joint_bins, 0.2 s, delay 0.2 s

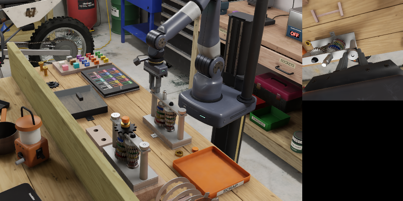R joints 4 11 105 0 63 1, 389 -23 172, 0 0 -100, -9 -100 0, 31. Torso joints 514. Base. Camera 1420 1095 959, -59 -65 -49, -75 66 3

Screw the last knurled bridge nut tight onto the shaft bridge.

128 128 128 128 128 214 0 128 128 128 128
